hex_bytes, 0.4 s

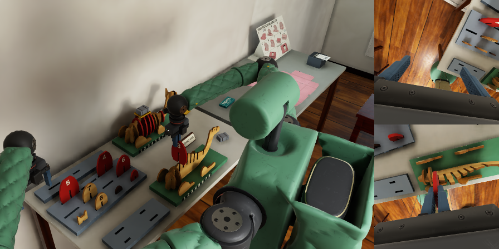R -5 1042 1265, 1 100 1, 63 -1 78, 7. L -464 913 824, 0 100 0, 47 0 88, 110. Base. Camera 1296, 2 59 80, 100 -4 0

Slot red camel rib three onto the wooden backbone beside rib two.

7FD7FE9AC800800800FFD800800800800800800000800800800
